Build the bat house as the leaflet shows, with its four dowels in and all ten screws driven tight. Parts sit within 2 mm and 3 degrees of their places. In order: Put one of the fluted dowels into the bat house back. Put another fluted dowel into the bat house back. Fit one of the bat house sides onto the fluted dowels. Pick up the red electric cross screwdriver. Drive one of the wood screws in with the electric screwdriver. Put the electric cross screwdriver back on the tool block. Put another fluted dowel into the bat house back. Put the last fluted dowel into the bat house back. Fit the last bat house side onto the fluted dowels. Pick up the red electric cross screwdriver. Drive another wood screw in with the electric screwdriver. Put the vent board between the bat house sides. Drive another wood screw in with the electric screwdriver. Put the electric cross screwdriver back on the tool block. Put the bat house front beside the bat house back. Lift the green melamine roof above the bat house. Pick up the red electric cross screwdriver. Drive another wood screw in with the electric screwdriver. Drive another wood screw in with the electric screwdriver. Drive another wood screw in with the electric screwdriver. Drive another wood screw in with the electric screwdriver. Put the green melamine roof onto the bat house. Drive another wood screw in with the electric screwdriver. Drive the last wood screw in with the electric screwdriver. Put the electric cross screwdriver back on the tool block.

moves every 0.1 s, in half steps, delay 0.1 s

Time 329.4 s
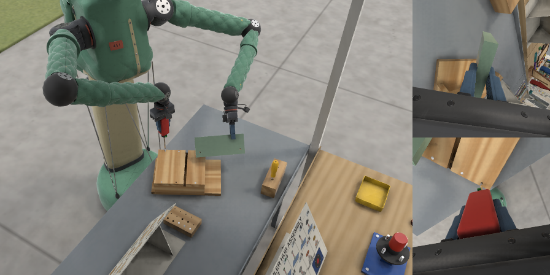C545 R452840606500600500423500437042e372722532 L537859606509572431505430428017e564796764

R496526500
hold
R496528498
hold
hold
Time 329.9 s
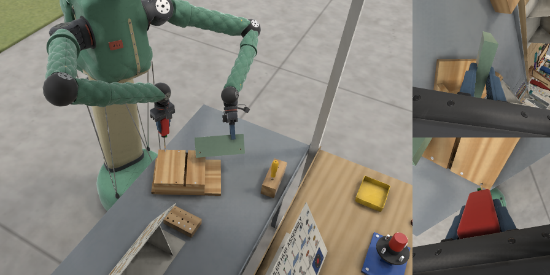C545 R452841606499600500423499437042e373722532 L537859606508572431505430428017e564796764

hold
R494526502
hold
R494526500
R496526500
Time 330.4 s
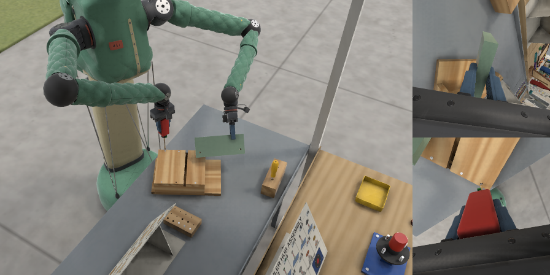C545 R452841606500600499423499436042e373722532 L537859606509572431505430428017e564796764

hold
hold
hold
hold
hold
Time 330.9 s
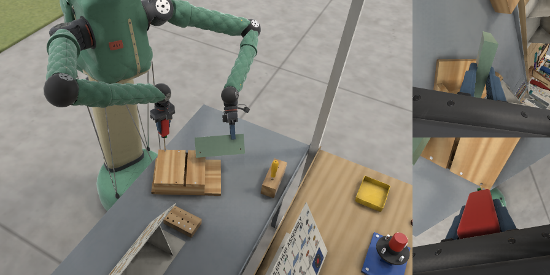C545 R452842606499600499423499436042e373723532 L537859606509572431505430428017e564796764

hold
R496524500
R496524500
R496526500
hold
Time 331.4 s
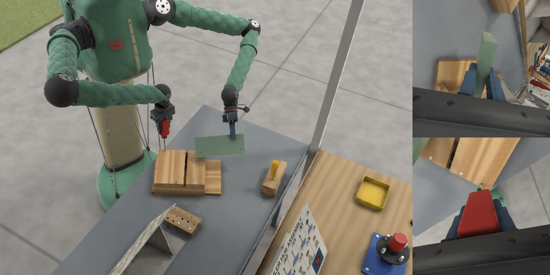C545 R452842606499600500423499436042e373723532 L537859606509572431505430428017e564796764

R494526500
R494526500
hold
R496528502
hold
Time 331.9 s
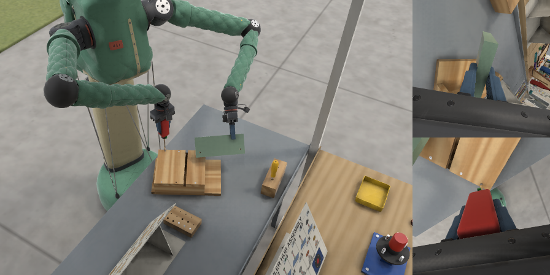C545 R452843606499600500423499436042e373724532 L537859606509572431505431428017e564796764

hold
hold
R494526500
R494528500
hold
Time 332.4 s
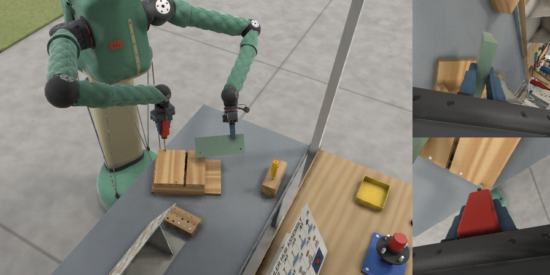C545 R452843606499600499423499436042e373724532 L537859606509572431505430428017e564796764

hold
hold
R496528500
hold
hold
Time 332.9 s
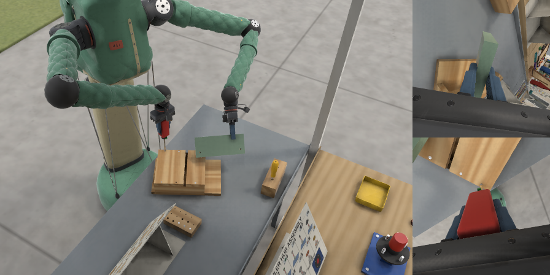C545 R452843606499600500423499436042e373724532 L537859606509572431505430428017e564796764

hold
hold
hold
hold
hold
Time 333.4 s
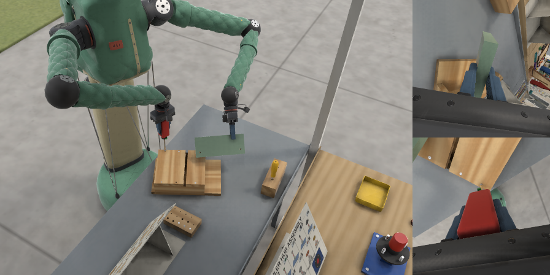C545 R452844606499600500423499436042e373725532 L537859606509572431505431428017e564796764

R496526502
R496528502
hold
hold
R494528500
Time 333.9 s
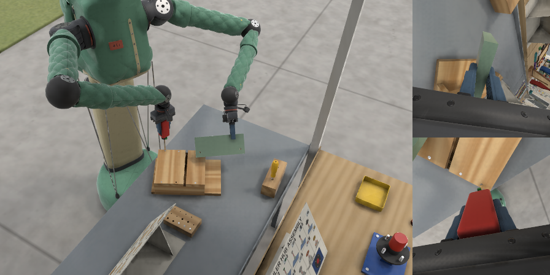C545 R452844606499600499423499436042e374725532 L537859606509572431505430428017e564796764

hold
hold
hold
R496528500
hold
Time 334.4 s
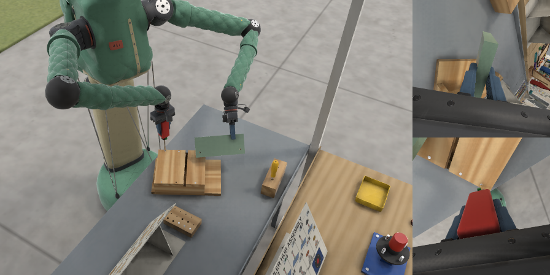C545 R452845606499600499423499436042e374725532 L537859606509572431505430428017e564796764

hold
hold
R494528500
hold
hold
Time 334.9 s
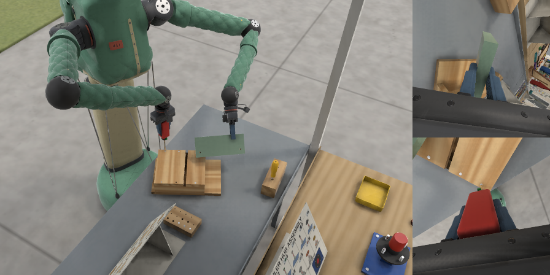C545 R452845606499600500423499436042e374726532 L537859606509572431505430428017e564796764

hold
R496528500
hold
hold
hold
hold
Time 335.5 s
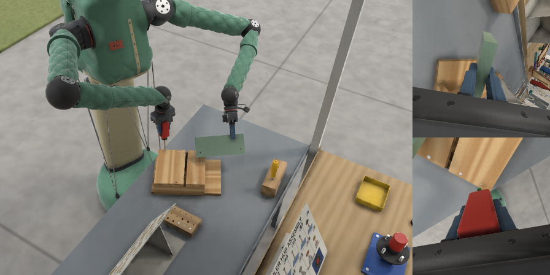C545 R452845606499600500424499435042e374726532 L537859606509572431505430428017e564796764

R494526500
R494512500
R494494500
R496462498e488480501
R499434488498508500500e482458505
R507442450498520500500e464466500
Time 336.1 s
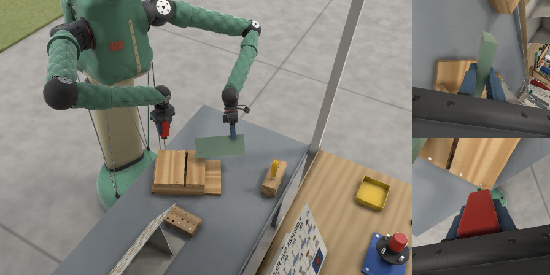C545 R452841605500600500422500437042e372725531 L538859605508572431505431428017e564796764

R515474409500534500500e450494491
R519498377500542498500e449516489
R522504367498544498500e457520489
R524508365500546500500e470522492
R526506367500548500500e478522493
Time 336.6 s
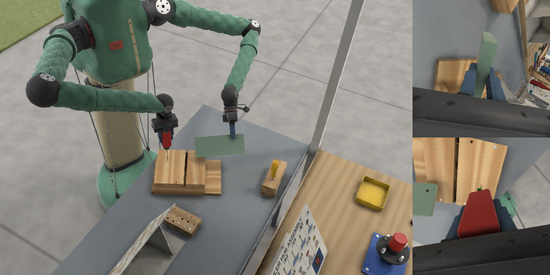C545 R457837578500600500406500466042e359721530 L537859606509572431505431428017e564796764

R526504369498548498500e484524493
R524504367498548498500e490526493
R524504367498546498500e506524496
R524506369498546500500e514524497
R524504367498548500500e522528497
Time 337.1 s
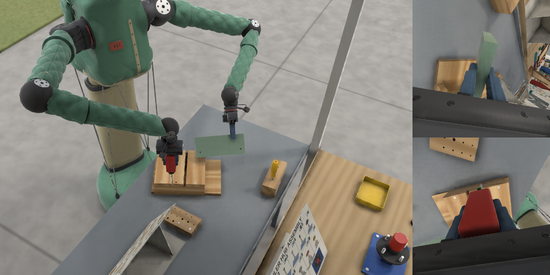C545 R465839544500600500400500508042e353725528 L537859606509572431505431428017e564796764

R524506371498546498500e526536496
R524506369498546498500e534538496
R521510379500542498500e540536498
R515524409500532498500
R510542438498522500500
